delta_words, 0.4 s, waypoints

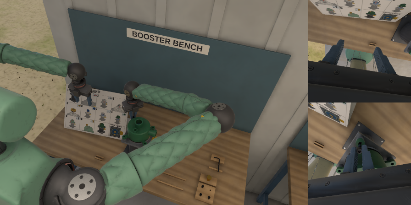R -82 1027 931, 0 100 0, 89 0 45, 12. L -354 935 946, 0 100 0, 94 0 -35, 68. Base. Camera 1997, 3 70 71, 100 -4 0

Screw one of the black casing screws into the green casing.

R right 1 down 23 tipaway 0 close 12 L right 0 tipaway 0 B500500500
